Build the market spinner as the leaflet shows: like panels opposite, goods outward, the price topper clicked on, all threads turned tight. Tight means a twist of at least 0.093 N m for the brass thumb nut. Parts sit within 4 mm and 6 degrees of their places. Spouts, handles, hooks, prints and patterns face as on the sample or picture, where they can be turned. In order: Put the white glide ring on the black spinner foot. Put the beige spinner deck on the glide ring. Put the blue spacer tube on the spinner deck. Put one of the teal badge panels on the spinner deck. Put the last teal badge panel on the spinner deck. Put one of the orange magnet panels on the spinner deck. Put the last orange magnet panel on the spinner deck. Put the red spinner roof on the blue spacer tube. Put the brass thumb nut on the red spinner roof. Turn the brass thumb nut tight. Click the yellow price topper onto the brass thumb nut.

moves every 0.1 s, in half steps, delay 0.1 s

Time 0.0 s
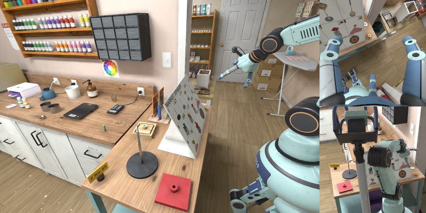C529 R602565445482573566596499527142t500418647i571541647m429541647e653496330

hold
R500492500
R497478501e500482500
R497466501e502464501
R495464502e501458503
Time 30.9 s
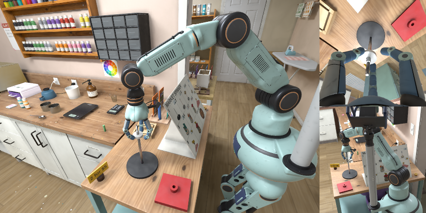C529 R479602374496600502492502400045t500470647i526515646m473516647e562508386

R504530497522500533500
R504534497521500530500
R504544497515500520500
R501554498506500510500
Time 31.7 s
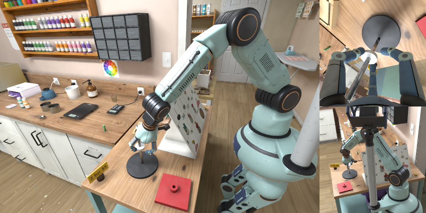C529 R479621374469593521490519402045t500470647i526515646m473516647e563507380

R500558500
R499556502
R500550500
R500542500
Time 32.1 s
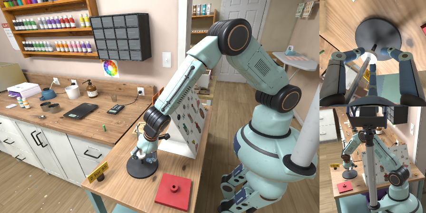C529 R479634374469593521490519402045t500470647i526515646m473516647e557514379

R500532500
R502522501
hold
R500502500
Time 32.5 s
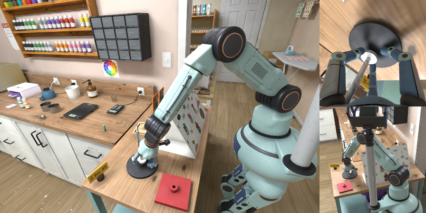C529 R479641374469593521490519402045t500470647i526515646m473516647e554518378

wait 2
Rm501500500
Rm500499500
Rt500498500i502501500m498501500
Rt500496500i504502500m496502500
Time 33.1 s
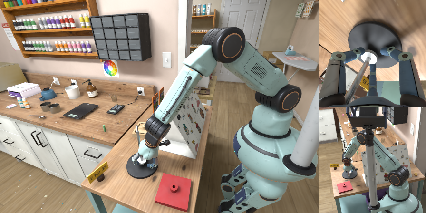C529 R479641374469593521490519402045t500470647i525515646m473516647e554518378

Rt500496500
Rm498501500
hold
Ri502502501
Ri503502501
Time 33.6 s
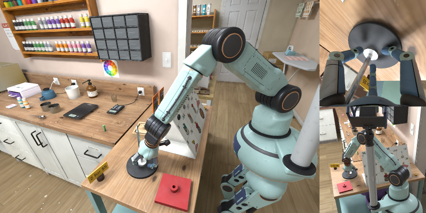C529 R479641374469593521490519402053t500465647i528516646m469518647e554518378

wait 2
R501488498499500502500
R504472497497502501500i504502501
R511448490490504502500i501501500
R518428482484508501500
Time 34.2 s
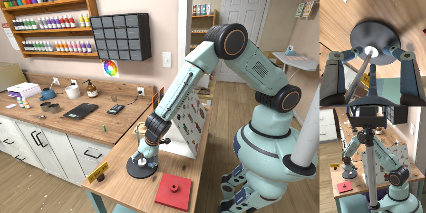C529 R480637374469593520488517402055t500465647i531518647m469518647e556516378

R518408480475510501500t500499500
R515400483471512501500i500499500
R507394490470516503500
R497392496472520502500t500494500i505503500m495502499
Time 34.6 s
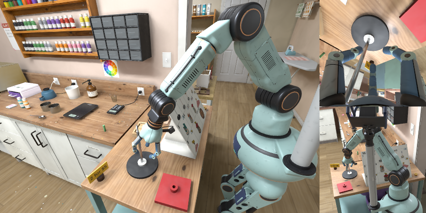C529 R483617369468595505480499402055t500465647i530518646m469518647e567503383

R490394511479524501500t500482500i515509500m485508499
R484402528487526500500t500472500i525515500m475514500
R486416553490528497500t500465500i531518500m469518500
R487428574493532497500t500473500i527515500m473516500
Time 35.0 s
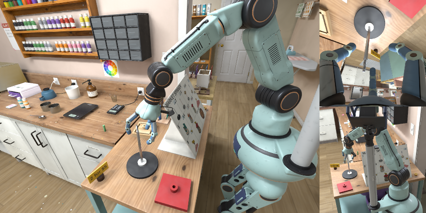C529 R481595373467594498463485408098t500442647i549528647m451528647e577495388

R488448590495534497500t500484500i517510499
R486464598494534499500t500491499m493504499
R479488603494536499500
R472510600494536499500t500499500
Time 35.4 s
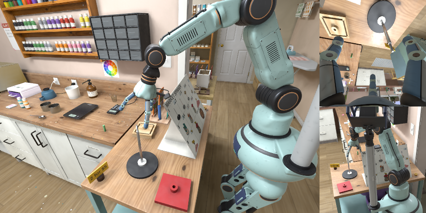C529 R479584393468595501441481421142t500418647i571541647m429541647e580493394

R465536592492536498500
R464556580494536495500t500501500
R471574566494534488500
R479586552494530484500
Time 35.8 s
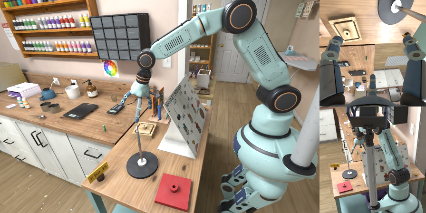C529 R472593412472596503422479441142t500418647i571541646m429541647e571499401

R488594543493526479500
R494598539493526477500
R499602535493524477500
R501600529494522480500
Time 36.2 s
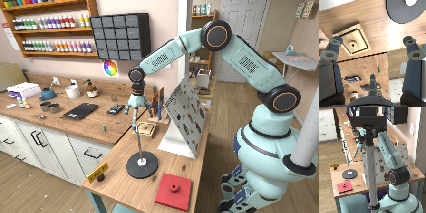C529 R470614421489599502409491460142t500418647i571541646m429541647e557513406

R503588526496520485500
R503574521500516491500
R505554513500512496500
R503532508
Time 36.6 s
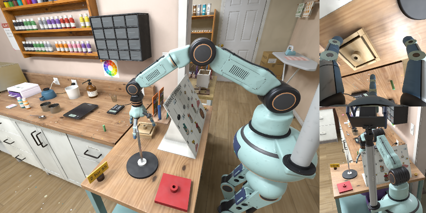C529 R471632426500600500404500473142t500418647i571541646m429541647e547528411

R503514504500504500500
hold
R500500500500500500500
hold
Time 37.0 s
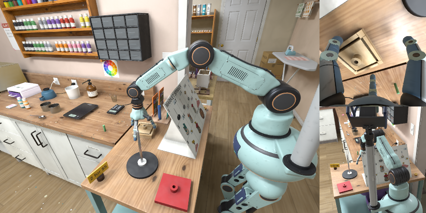C529 R471635427500600500403500475142t500418647i571541646m429541647e546530411

hold
R500508500
R501518498
R501530498
R501536498
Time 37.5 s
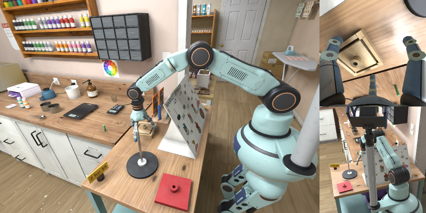C529 R471638427500600500403500475142t500418647i571541646m429541647e546531411

R500532500
R500524500
hold
R500504500
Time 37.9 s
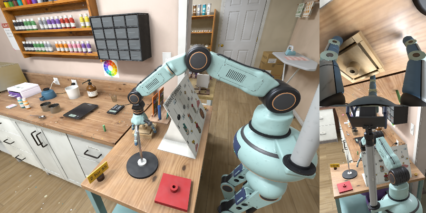C529 R472644427500600500403500475142t500418647i571541646m429541647e544535412

Rt500505500i495497500m504498500
hold
Rt500500501m504498500
Rt500498500i496498500m499500500
Ri496497500
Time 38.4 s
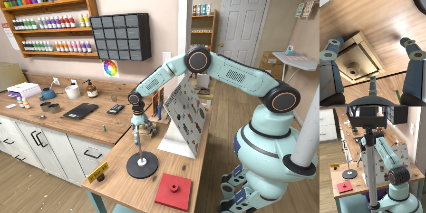C529 R471644427500600500403500475141t500419647i566538647m432540646e544535412

Ri496497500
Ri496498500
Ri496498500
Ri496498500
Ri496498500
Ri496498500
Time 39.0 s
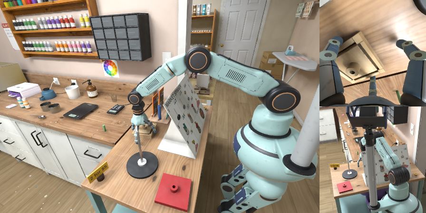C529 R471644427500600500403500475137t500418646i557533647m430540646e544535412

Ri496498500
Ri496497500
Ri496497500
Ri496497500
Ri496498500
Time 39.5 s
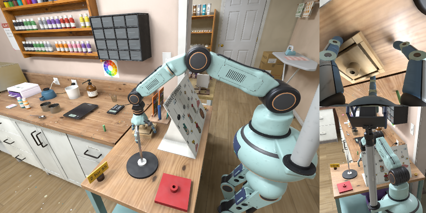C529 R471644427500600500403500475133t500418646i552530647m430540646e544535412

Ri496498500
Ri496498500
Ri496498500
Ri496497500
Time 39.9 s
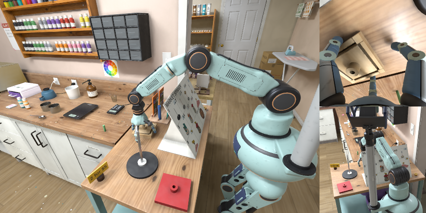C529 R471644427500600500403500475129t500418646i548528647m430540646e544535412

Ri496497500
Ri496497500
Ri496498500
Ri495498500
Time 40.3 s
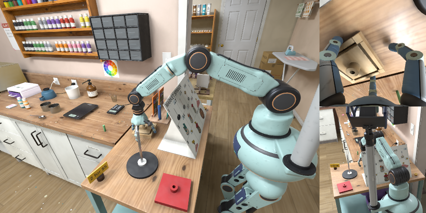C529 R471644427500600500403500475126t500418646i543524647m430540646e544535412

Ri495498500
Ri496498500
Ri496497500
Ri496497500
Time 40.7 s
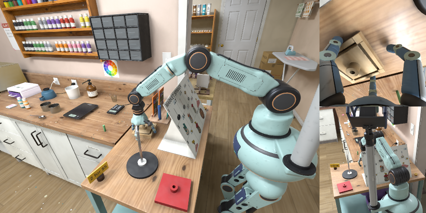C529 R471644427500600500403500475122t500418646i538522647m430540646e544535412

Ri496497500
Ri495498500
Ri495498500
Ri495498500
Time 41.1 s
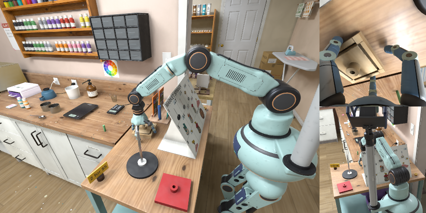C529 R471644427500600500403500475118t500418646i533519647m430540646e544535412

Ri496497500
Ri496497500
Ri496497500
Ri495497500
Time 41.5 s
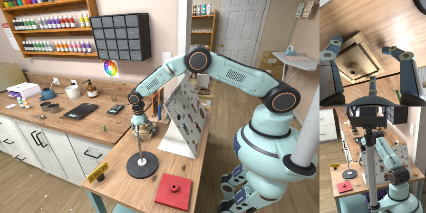C529 R471644427500600500403500475114t500418646i528516647m430540646e544535412

Ri495498500
Ri495498500
Ri495497500
Ri496497500
